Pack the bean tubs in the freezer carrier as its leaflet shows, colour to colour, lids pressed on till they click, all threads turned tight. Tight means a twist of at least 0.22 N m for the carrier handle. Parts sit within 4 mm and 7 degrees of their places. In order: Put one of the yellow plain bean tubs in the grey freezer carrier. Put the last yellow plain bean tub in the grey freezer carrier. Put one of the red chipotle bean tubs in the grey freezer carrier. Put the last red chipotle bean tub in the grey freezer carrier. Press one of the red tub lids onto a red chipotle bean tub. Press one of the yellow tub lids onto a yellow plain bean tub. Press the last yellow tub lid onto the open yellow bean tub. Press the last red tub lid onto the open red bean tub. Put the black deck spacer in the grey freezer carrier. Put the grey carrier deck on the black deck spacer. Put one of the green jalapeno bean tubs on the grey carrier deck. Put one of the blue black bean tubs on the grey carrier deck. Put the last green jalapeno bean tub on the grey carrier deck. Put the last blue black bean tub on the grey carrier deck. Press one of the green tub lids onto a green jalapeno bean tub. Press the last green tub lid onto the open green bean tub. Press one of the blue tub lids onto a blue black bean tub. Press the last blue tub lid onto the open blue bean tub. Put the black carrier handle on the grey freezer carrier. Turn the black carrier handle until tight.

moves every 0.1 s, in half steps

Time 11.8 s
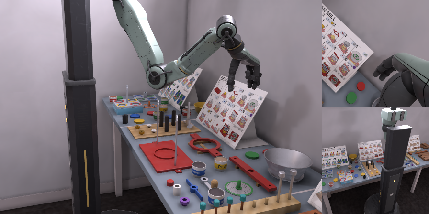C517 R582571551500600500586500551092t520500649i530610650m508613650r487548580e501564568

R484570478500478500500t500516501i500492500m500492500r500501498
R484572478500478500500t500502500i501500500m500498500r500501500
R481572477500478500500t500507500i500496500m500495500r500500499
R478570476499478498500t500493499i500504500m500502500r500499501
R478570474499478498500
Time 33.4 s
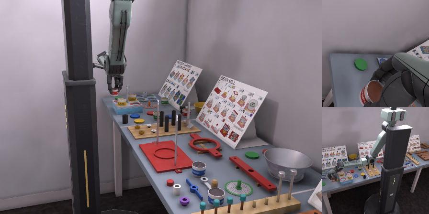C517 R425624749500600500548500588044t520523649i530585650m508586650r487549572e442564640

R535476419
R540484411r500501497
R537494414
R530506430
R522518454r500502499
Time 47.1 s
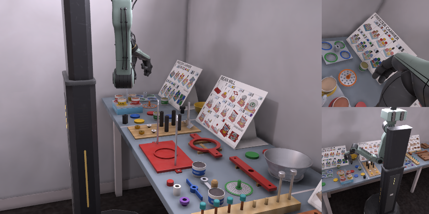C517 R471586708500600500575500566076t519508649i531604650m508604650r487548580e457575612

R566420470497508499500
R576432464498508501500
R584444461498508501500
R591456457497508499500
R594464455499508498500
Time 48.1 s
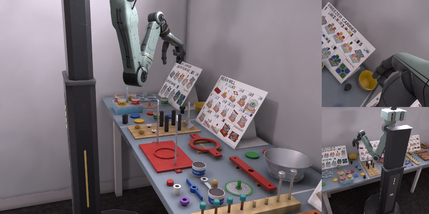C517 R519565685499600500584501554076t519508649i531604650m508604650r487548580e470573617

R597500452499508498500
R597500452499508498500
R597500450499510498500
R593500445499510498500
R591500439499510498500
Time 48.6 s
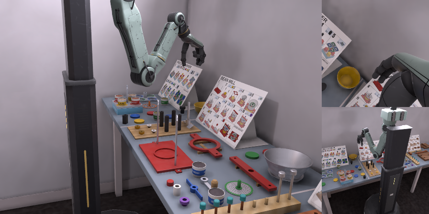C517 R545565671499600499588501547076t519508649i531604650m508604650r487548580e480572615

R588500436499510498500
R584500433499510498500
R580500428499510498500
R577500425499508498500
R573498420499508498500
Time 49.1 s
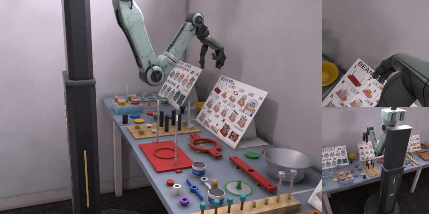C517 R568565652499600499592501539076t519508649i531604650m508604650r487548580e491570610

R570498417499510498500
R565500415499510498500
R560500412499510498500
R556500409499510498500
R556500407499510498500
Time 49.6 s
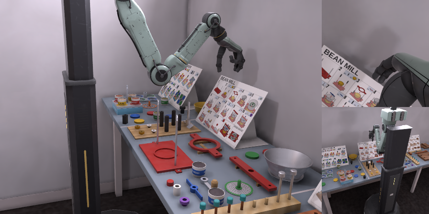C517 R586565628499600500595501531076t519508649i531604650m508604650r487548580e500568602

R556500409499508498500
R556502409499508498500
R556506407499510498500
R554512408500510500500
R553520411500508500500
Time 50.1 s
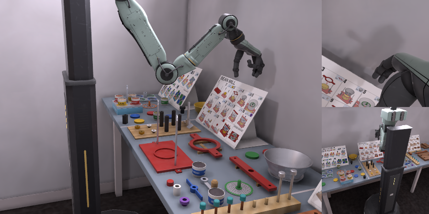C517 R602566603499600500597501523076t519508649i531604650m508604650r487548580e508564593

R553530413499508498500
R551542418499508498500
R547554424499508498500
R542566429499508496500
R537578438497508497500
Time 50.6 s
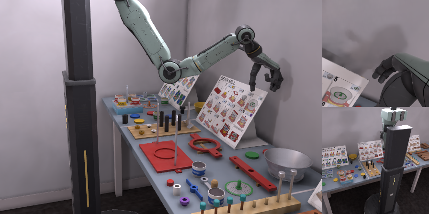C517 R616579580499600501599501516076t519508649i531604650m508604650r487548580e512561584

R532588448497508499500
R529594456499508498500
R521600465499508498500
R516602473499508498500
R512606481499508496500
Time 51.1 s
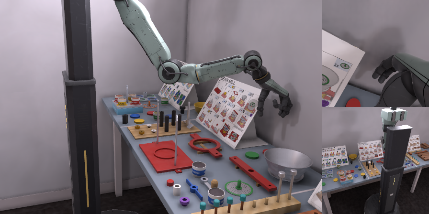C517 R623605568498600501600501509076t519508649i531604650m508604650r487548580e512561581

R510606486499508496500
R505600492497506499500
R503590497497506499500
R501576502
R499558503499502496500
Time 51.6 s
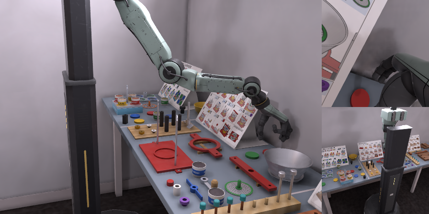C517 R624631565499600500600501503076t519508649i531604650m508604650r487548580e513560580

R499532503
hold
R501500502500500500500
hold
hold
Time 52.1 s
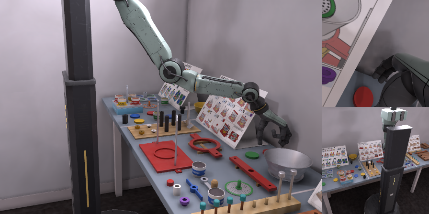C517 R625635565500600500600500502076t519508649i531604650m508604650r487548580e513560580

hold
hold
R501500502
R501500504
hold
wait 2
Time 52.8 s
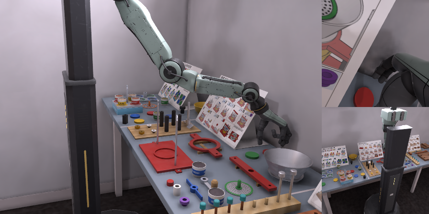C517 R625635566500600500600500502076t519508649i531604650m508604650r487548580e513560580

R498518501t500503500i500497500m500496500
R498538501t500505500i500496500
R500546500i500496500
R500542500t500504500i500499500r500500499
R500530500t500501500i500499500r500501500
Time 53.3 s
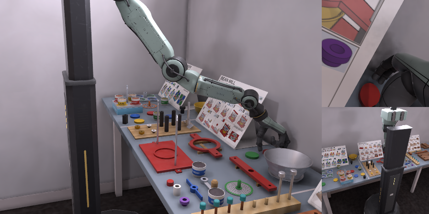C517 R625644566500600500600500502068t519513649i531600650m508600650r487548580e516557580

R500520500
R498510501
Rm500501500
Rt500499500
hold
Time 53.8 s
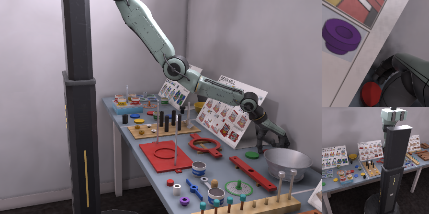C517 R625645566500600500600500502066t519514649i531599650m508599650r487549580e517556579

Rt500501500i500498500m500499500
R498504501t500505500i500495500m500495500
R498502501t500508500i500492500m500492500
R498500501t500511500i500489500m500489500
Rt500511500i500488500m500489500
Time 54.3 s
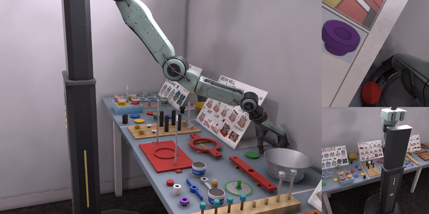C517 R625645566500600500600500502052t520520649i531591650m508591650r487549580e517557579

Rt500500499i500500499m500500499
Rt500504499i499501499m500500499r500500497
hold
R500498500t501506500i500498500m500497500r500500496
R500486500i500497500r500500497
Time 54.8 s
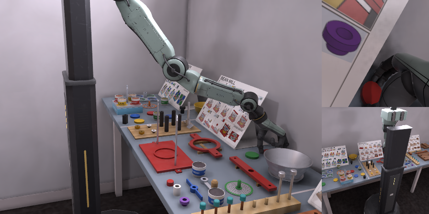C517 R625645566500600500600500502053t520520649i531592650m508592650r487549576e517557579

R497472499t500505500r500500497
R487456494r500500497
R477446489
R465438485r500501498
R457434481
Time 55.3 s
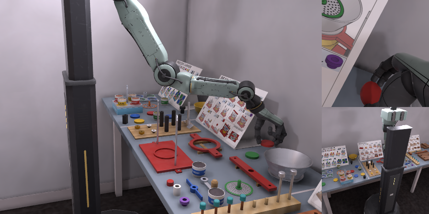C517 R619631563500600500600500502052t520520649i531591650m508591650r487550572e507563581

R451428477
R449420476
R447418477
R447418477
R449420476
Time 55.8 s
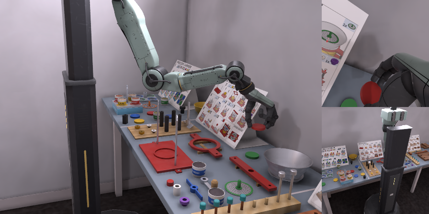C517 R604609557501600500600499502052t519520649i531591650m508591650r487550572e495569581

R451426477
R459436481
R467448484
R480468490
hold
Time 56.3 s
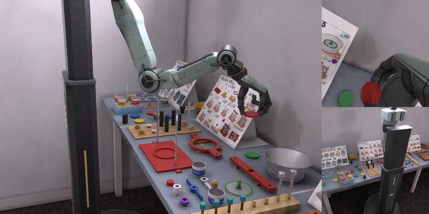C517 R595595553501600500600499502052t519520649i531591650m508591650r487550572e492570579

hold
hold
hold
B498500501
B490500500
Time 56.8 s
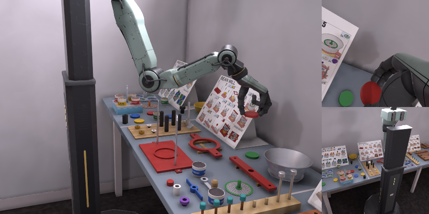C517 R595596553500600500600500503052t519520649i531591650m508591650r487550572e492570579

B478500500
R495496498 B466500499
B457500499
B450500499
B447500499
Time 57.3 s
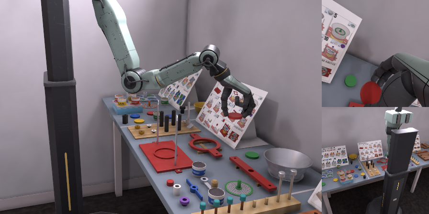C517 R574595545500600500600500502052t519520649i531591650m508591650r487550572e474570572

B448500499
B453500499
B460500499
B470500499
B482500499
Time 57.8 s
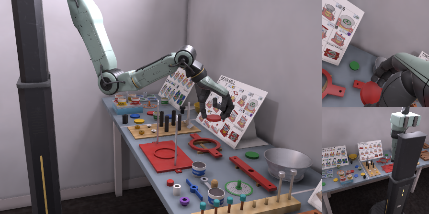C517 R553595537500600500600500502052t519520649i531591650m508591650r487550572e451570564

B494500501
B500500504
B501500509
B501500514
B500500519
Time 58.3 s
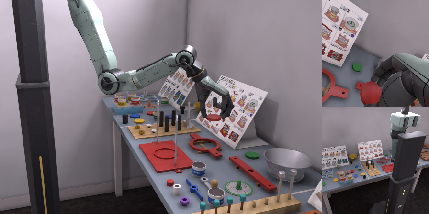C517 R554596542500600500600500505052t519520649i531591650m508591650r487550572e450570565

B500500523
R501500502 B500500527
B501500532
B501500537
R499500503 B501500540
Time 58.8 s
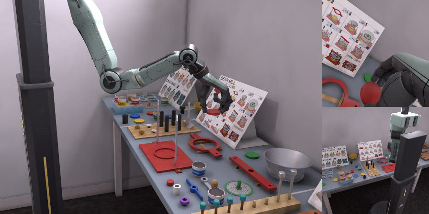C517 R557596561500600500599500517052t519520649i531591650m508591650r487550572e451570571

B500500544
B500500548
B500500552
B501500555
R501500502 B501500557
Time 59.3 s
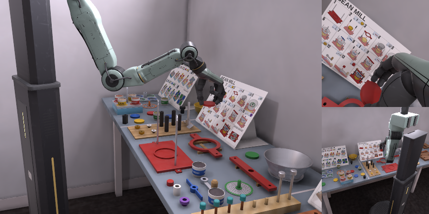C517 R556596593500600500593500536052t519520649i531591650m508591650r487550572e450570581

B501500560
B500500562
B500500565
B501500566
B501500568
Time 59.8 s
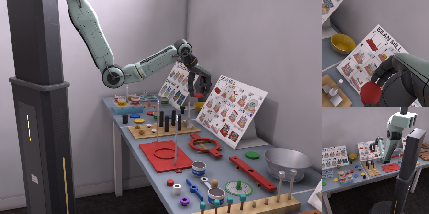C517 R547595631500600500582500557052t519520649i531591650m508591650r487550572e447570594

B501500569
B501500570
B501500570
B501500570
B501500570
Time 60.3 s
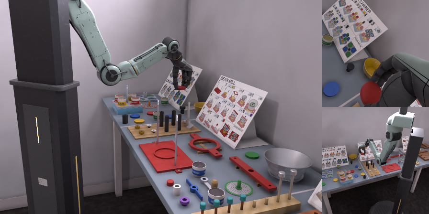C517 R526595669500600500563500577052t519520649i531591650m508591650r487550572e440570607

B500500569
B500500568
B501500567
B501500565
B501500563
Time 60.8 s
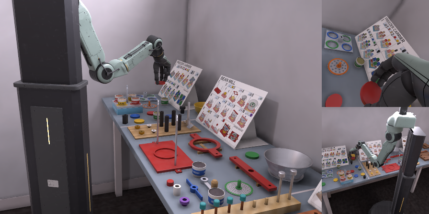C517 R497596699500600500542500591052t519520649i531591650m508591650r487550572e429570617

B501500561
B501500559
B500500556
B500500553
B501500549
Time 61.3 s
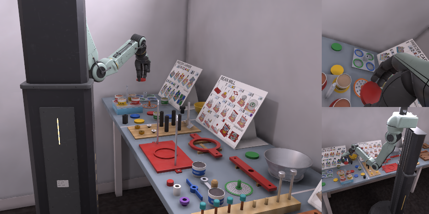C517 R468595718500600500521500598052t519520649i531591650m508591650r487550572e419570623

B501500545
B500500542
B500500538
R501498497 B501500533
B501500529
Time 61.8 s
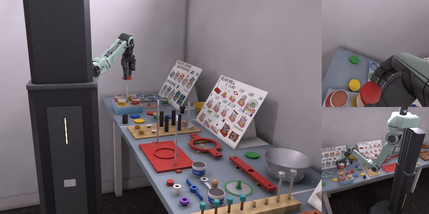C517 R446595727500600500506500600052t519520649i531591650m508591650r487550572e411570626

B500500525
B500500520
R502500499 B500500515
B500500510
R502500499 B500500505
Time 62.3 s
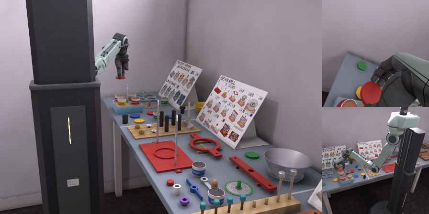C517 R437595730500600500500500600052t519520649i531591650m508591650r487550572e408570627

hold
hold
R499514496
R497530492
R496544489500498500500
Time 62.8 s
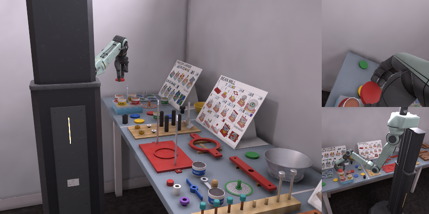C517 R436600729500600500500500600052t519520649i531591650m508591650r487550572e407570626

R493550488
R493552486500498500500
R495550487
R497542492502498499500
R499532496
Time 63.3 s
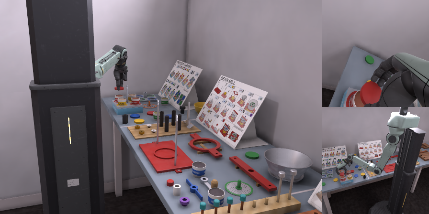C517 R435613726500600500498500600052t519520649i531591650m508591650r487550572e404573620

R499516498
hold
R500500500
R500500500
R500502500
R499514498
R499528498
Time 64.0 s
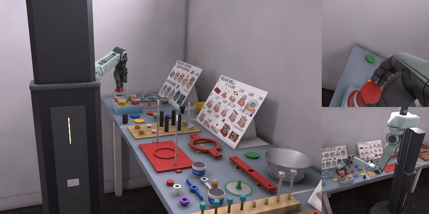C517 R435616725500600500498500600052t519520649i531591650m508591650r487550572e404573619

R499534498
R500530500
R500520500
R500510500
R500506500
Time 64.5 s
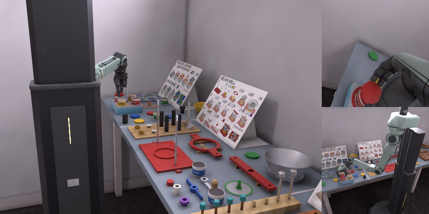C517 R435622725500600500498500600052t519520649i531591650m508591650r487550572e403573618

R500506500
R500508500
R499510498
hold
hold
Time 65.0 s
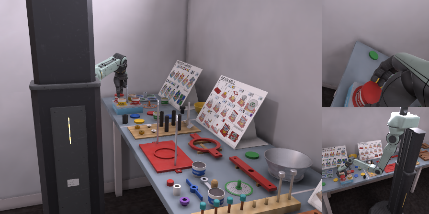C517 R435624725500600500498500600053t519520649i531592650m508592650r487550572e403573618

R500504500
hold
R500502500
R500488500
R500474500
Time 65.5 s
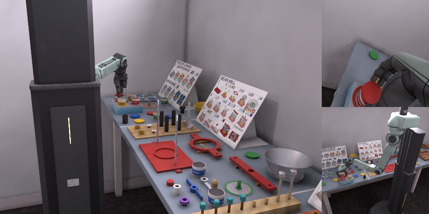C517 R435623725500600500498500600053t519519649i531592650m508592650r487550572e403573618

R500464500
R500464500
R500478500
R500494500498500501500
hold
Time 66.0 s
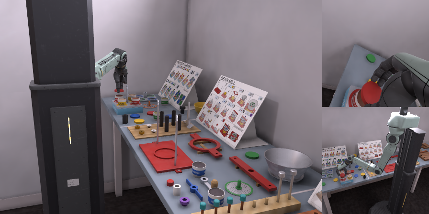C517 R435616725500600500498500600053t519519649i531592650m508592650r487550572e404573619

hold
R498512501
R497524499
R499530498
R500526500
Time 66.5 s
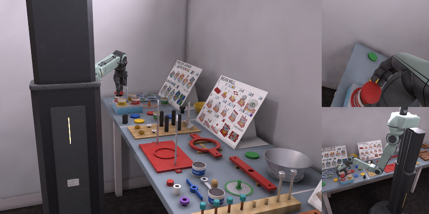C517 R435621725500600500498500600053t519519649i531592650m508592650r487550572e404573618

R500518500
R500510500
R500506500
R500506500
R500508500
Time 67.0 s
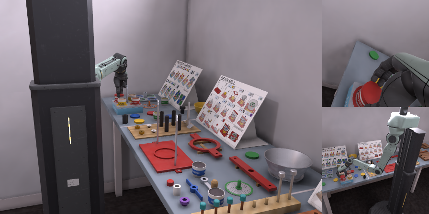C517 R435624725500600500498500600053t519519649i531592650m508592650r487550572e403573618

R500510500
hold
hold
R500488500
R500472500
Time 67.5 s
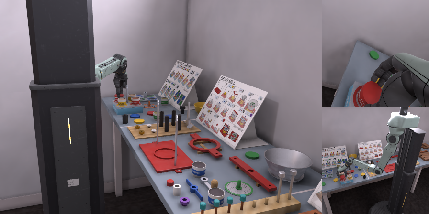C517 R435624725500600500498500600053t519519649i531591650m508592650r487550572e403573618

R500464500
R500466500
R500478500
hold
hold
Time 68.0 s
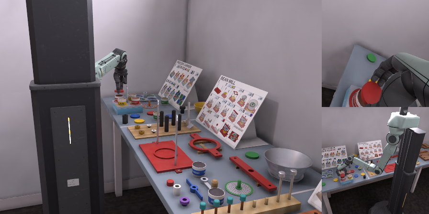C517 R435617725500600500498500600053t519519649i531591650m508592650r487550572e404573619

hold
R500512500
R500522500
R499526498
R498522501
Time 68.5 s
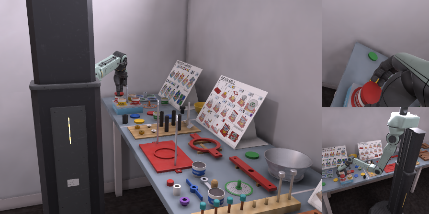C517 R435622725500600500498500600053t519519649i531591650m508592650r487550572e404573618

R500516500
R500508500
R500506500
R500506500
R500508500
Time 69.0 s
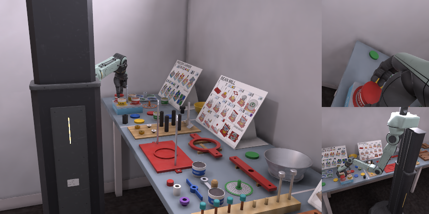C517 R435624725500600500498500600053t519519649i531591650m508592650r487550572e403573618

R500510500
hold
hold
R500488500
R500472500
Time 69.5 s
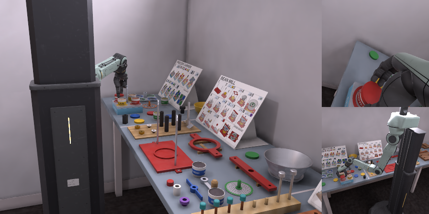C517 R435623725500600500498500600053t519519649i531591650m508592650r487550572e403573618

R500464500
R500466500
R500478500t501506499
hold
hold
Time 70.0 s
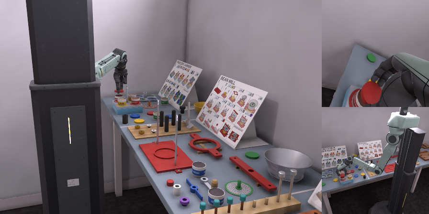C517 R435617725500600500498500600053t520519649i531591650m508592650r487550572e404573619

hold
R499486498
R498474501
R497476510
R493486522
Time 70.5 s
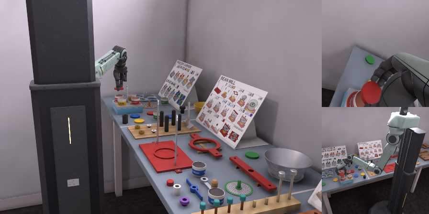C517 R434613727500600500498500600053t520519649i531591650m508592650r487550572e404573620

R485506542
R481524558
R476538568
R473546573
R475556571
